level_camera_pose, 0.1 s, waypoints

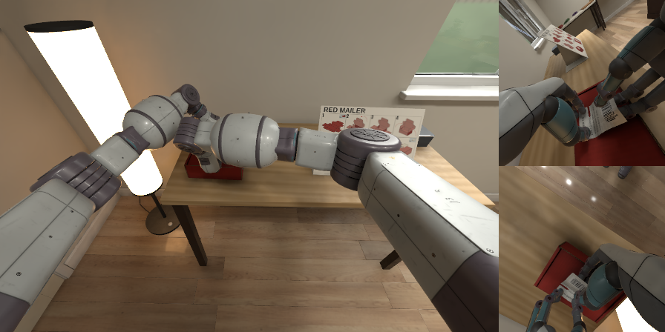R -134 509 622, 6 40 91, 1 92 -40, 21, tips 22 37 153, 30 79 154, 6 79 155. L -128 530 705, -2 100 5, -100 -1 -10, 30, tips 21 -32 153, 30 -83 155, 5 -83 154. Base. Head 0 43. Camera 1410, 0 68 73, 100 0 0
R466627405506540591501592460021t500500500i500500500m500500500 L468632426498600505400499490030t500500500i500500500m500500500 B500500500 E500500

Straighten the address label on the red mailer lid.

R466627406506540591501592460021m500499500 L468634426498600505401498490032i500497501 E502504
